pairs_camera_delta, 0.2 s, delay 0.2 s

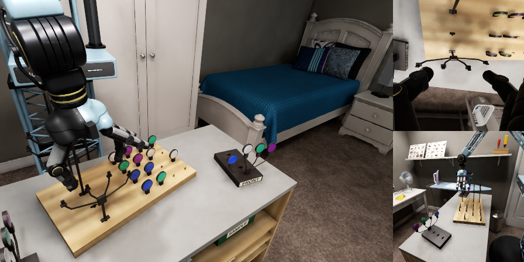R -235 85 529, -1 80 60, 67 -44 59, 93, tips 0 -59 176, 30 123 159, 0 57 178, -30 123 159. Base. Camera 573, 9 -86 -51

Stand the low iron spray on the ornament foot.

position x=-3 y=+28 z=+16 rotation rx=+0.0 ry=+0.0 rz=+0.0 grip=-22 thumb thumb_x=+0 thumb_y=+12 thumb_z=+0 index index_x=+0 index_y=+0 index_z=+0 middle middle_x=+0 middle_y=-17 middle_z=-2 ring ring_x=+0 ring_y=+0 ring_z=+0 | base forward=+0 left=+0 turn_left=+0.0
